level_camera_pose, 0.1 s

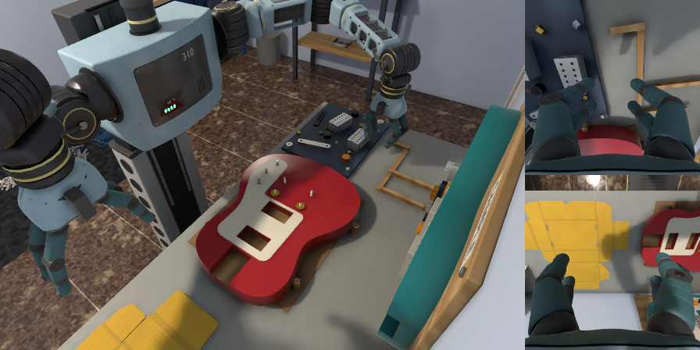R -245 363 254, 0 100 0, 60 0 80, 112, tips 19 -66 131, 19 66 131, -19 66 131, -19 -66 131. L 287 601 732, -1 100 -1, 68 0 -73, 46, tips 18 31 131, 19 -31 131, -19 -31 131, -19 31 131. Base. Camera 684, -5 71 71, 100 7 0
R439591313500600500560500580112t500500500i500500500m500500500r500500500 L572650433499600499568500427046t500500500i500500500m500500500r500500500 B500500500

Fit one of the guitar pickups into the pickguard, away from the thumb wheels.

L576653436500600500573500432047t500500501i500499500m500499500
